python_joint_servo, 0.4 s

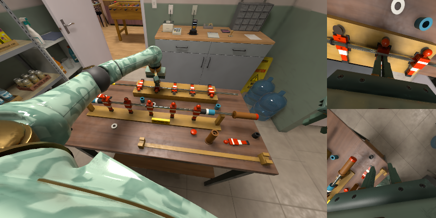R joints 108 60 -99 101 120 -103 89, 506 -346 212, 18 -5 -98, -28 -96 0, 35. L joints 76 33 -69 58 94 -97 70, 634 318 77, 19 5 -98, -31 95 -1, 5. Torso joints 372. Base. Head 25 50. Camera 122 32 524, 58 27 -77, 43 -91 0
right.servo_j([1.888, 1.048, -1.722, 1.758, 2.091, -1.799, 1.557])
right.gripper.move(0.035)
left.servo_j([1.333, 0.577, -1.208, 1.007, 1.641, -1.694, 1.219])
left.gripper.move(0.005)
torso.move(0.372)
base.move(0.000, 0.000, 0.000)
head.move(0.439, 0.879)

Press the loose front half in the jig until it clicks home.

right.servo_j([1.885, 1.031, -1.722, 1.738, 2.094, -1.801, 1.553])
left.servo_j([1.294, 0.539, -1.207, 0.922, 1.596, -1.619, 1.150])
left.gripper.move(0.007)
torso.move(0.371)
head.move(0.437, 0.879)
